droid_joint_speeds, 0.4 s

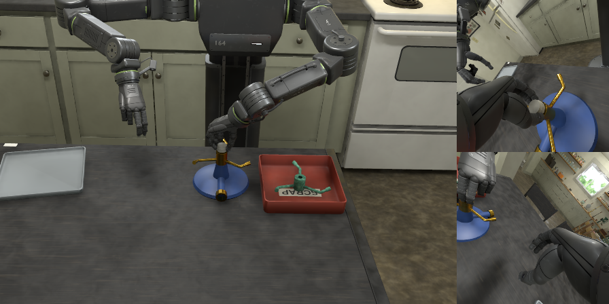R joints 95 77 -101 122 -112 51 -146, 486 -282 936, 0 0 -100, 95 31 0, 45, tips 12 10 105, 20 68 105, 5 69 106, -8 33 55, -18 32 50. L joints 85 14 -98 74 122 -62 -69, 486 -59 876, 0 0 -100, 46 89 0, 22, tips 13 -22 104, 19 -57 105, 5 -56 105, -8 -34 48, -18 -34 44. Torso joints 683. Base. Camera 1593 -94 1608, -83 4 -56, 2 100 4

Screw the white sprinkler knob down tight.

[0.00, 0.00, 0.00, -0.01, 0.01, -0.01, -0.01, 0.43, 0.000, 0.000, 0.000, 0.000, 0.000, 0.000, 0.000, 0.000, 0.000, 0.000, 0.000, 0.000, 0.000, 0.000, 0.000, 0.64, 0.11, -0.86, 0.80, -0.80, 1.36, 2.47, 0.65, 0.000, 0.014, 0.001, 0.000, -0.006, 0.000, 0.000, -0.009, -0.003, 0.000, 0.000, 0.000, 0.000, 0.000, 0.000, 0.000, 0.000, 0.000, 0.000]
